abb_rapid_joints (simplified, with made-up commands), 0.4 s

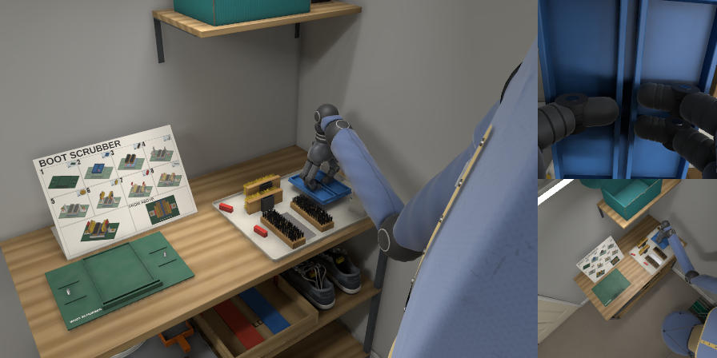R joints 23 14 38 80 -5 -107 -106, 706 -716 40, 2 3 -100, 33 94 3, 13, tips 0 -19 158, 15 16 160, -15 16 160. Torso joints 925. Base. Camera 83 538 901, 48 -71 -52, -83 -56 1
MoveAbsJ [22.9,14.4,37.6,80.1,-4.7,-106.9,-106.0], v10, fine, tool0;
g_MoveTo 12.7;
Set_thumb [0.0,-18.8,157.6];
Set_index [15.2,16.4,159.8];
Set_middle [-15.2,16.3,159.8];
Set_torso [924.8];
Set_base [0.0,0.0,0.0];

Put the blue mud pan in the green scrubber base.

MoveAbsJ [23.2,11.1,35.2,88.7,-4.3,-110.4,-103.1], v300, fine, tool0;
g_MoveTo 0.2;
Set_thumb [0.0,-9.0,152.4];
Set_index [15.2,7.3,155.6];
Set_middle [-15.2,7.2,155.5];
Set_base [0.0,0.2,0.0];
